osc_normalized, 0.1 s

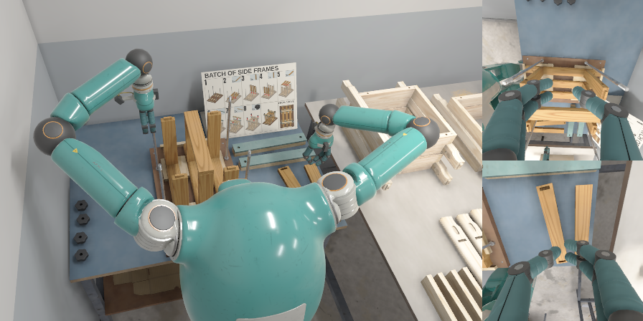R 365 -360 195, 0 2 -100, 1 -100 -2, 5, tips 0 -11 145, 12 11 146, -12 11 147. L 438 219 421, 0 0 -100, 100 1 0, 30, tips 0 24 145, 12 -23 147, -12 -23 147. Base. Camera -523 226 1360, 62 -21 -76, -25 -97 7

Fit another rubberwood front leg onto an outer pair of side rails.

[-0.020, -0.066, -0.092, 0.004, 0.087, 0.007, 0.30, 0.000, -0.046, 0.001, 0.000, 0.039, 0.000, 0.000, 0.036, 0.000, 0.000, 0.000, 0.000, 0.000, 0.000, 0.000, 0.52, 0.000, 0.000, 0.000, 0.000, 0.000, 0.000, 0.000, 0.000, 0.000, 0.000, 0.000, 0.000]
